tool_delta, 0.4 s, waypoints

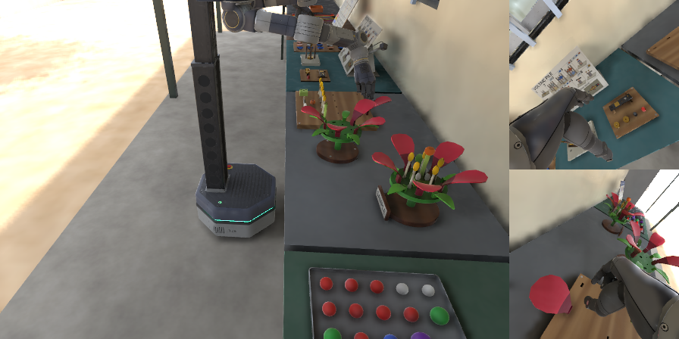R 480 555 1297, 21 98 0, -1 1 -100, 15, tips 15 26 124, 15 68 125, 6 44 74, -10 40 66, -22 39 59. L 267 407 1947, -1 100 0, -100 -1 8, 96, tips 15 12 123, 21 -106 124, 4 -106 125, -13 -107 122, -28 -104 102. Base. Camera 1519, -1 58 81, 100 2 0

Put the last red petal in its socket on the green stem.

R503465575498499508501t500500500i500500500m500500500r500500500l500500499 L500500500501500500500 B500500500
